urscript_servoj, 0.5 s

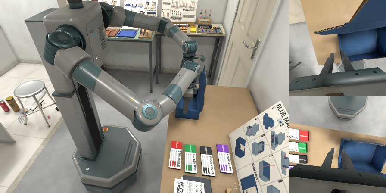R joints 60 20 -69 94 -118 100 -114, 600 -65 872, 0 0 -100, 0 100 0, 32. L joints 68 36 -81 100 -109 88 -118, 598 180 872, 1 -1 -100, -1 -100 1, 32. Torso joints 772. Base. Camera 540 -838 1590, -16 75 -64, 98 18 -4
servoj([1.0410, 0.3518, -1.2035, 1.6364, -2.0648, 1.7467, -1.9945]) # right
rq_move(192) # right
servoj([1.1805, 0.6276, -1.4179, 1.7414, -1.9010, 1.5354, -2.0542]) # left
rq_move(192) # left
set_torso([0.772])
set_base([0.000, 0.000, 0.0000])

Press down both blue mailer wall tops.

servoj([1.0186, 0.3454, -1.2248, 1.5899, -2.0871, 1.7033, -2.0225]) # right
servoj([1.1508, 0.6139, -1.4337, 1.6917, -1.9244, 1.5003, -2.0821]) # left
set_torso([0.771])
